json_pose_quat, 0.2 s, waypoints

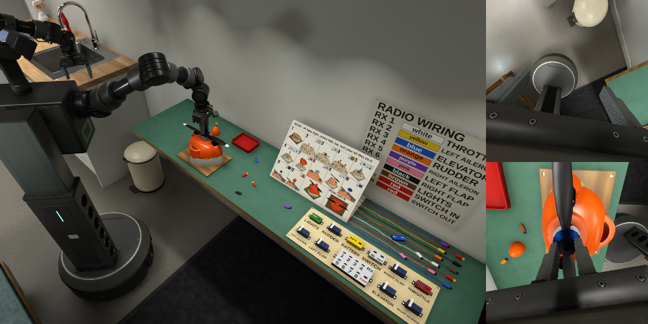R 96 -699 173, 0 0 -100, -84 55 0, 24. L 483 -38 289, 0 0 -100, 0 -100 0, 110. Base. Camera -1130 -758 1113, 72 -8 -69, -10 -99 0
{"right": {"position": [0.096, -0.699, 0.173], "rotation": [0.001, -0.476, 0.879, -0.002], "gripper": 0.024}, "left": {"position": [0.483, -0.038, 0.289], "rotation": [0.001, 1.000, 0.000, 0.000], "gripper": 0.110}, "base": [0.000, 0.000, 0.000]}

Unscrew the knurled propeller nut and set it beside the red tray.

{"right": {"position": [0.096, -0.701, 0.164], "rotation": [0.001, -0.694, 0.720, -0.002], "gripper": 0.000}, "left": {"position": [0.484, -0.041, 0.289], "rotation": [0.000, 1.000, 0.000, 0.000]}}
